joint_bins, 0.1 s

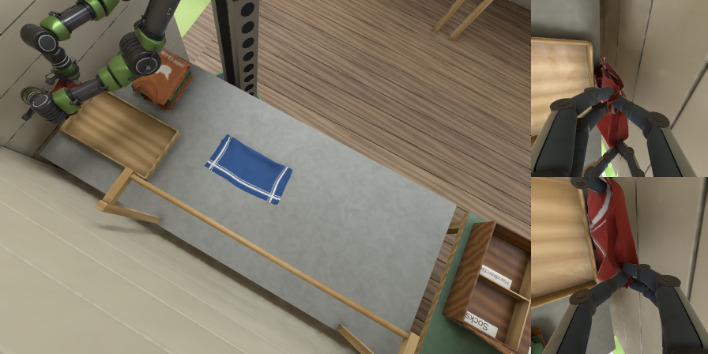R joints -26 29 73 10 -98 84, 633 -5 162, 34 -38 -86, 43 -75 50, 0, tips 0 3 142, 12 13 147, -12 19 144. L joints -1 36 51 70 -65 101, 738 55 163, 16 -48 -86, 43 -75 50, 0, tips 0 -2 143, 12 -16 144, -12 -12 150. Torso joints 742. Base. Camera 323 919 1157, -16 -18 -97, -86 51 5

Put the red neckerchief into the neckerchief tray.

125 127 127 128 130 130 0 128 128 128 128 128 128 128 128 128 131 125 131 128 125 127 0 128 128 128 128 128 128 128 128 128 128 128 128 128
